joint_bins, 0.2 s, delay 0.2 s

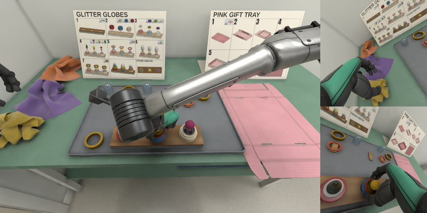R joints 120 15 -107 122 -109 96 -43, 407 10 66, 2 3 -100, 87 -48 0, 42, tips 15 17 124, 24 74 126, 7 75 125, -10 42 56, -22 42 51. L joints 141 102 -108 127 74 -81 35, 440 400 181, 0 0 -100, -99 -17 0, 39, tips 15 -19 124, 24 -74 125, 6 -74 126, -10 -41 65, -21 -39 59. Torso joints 175. Base. Head 0 35. Camera 180 0 416, 68 0 -74, 0 -100 0

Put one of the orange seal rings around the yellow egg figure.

128 128 128 128 128 128 128 119 128 124 128 128 130 128 128 130 128 128 127 128 128 128 128 128 128 128 128 128 128 128 104 128 128 128 128 128 128 128 128 128 128 128 128 128 128 128 128 128 128 128 128 128
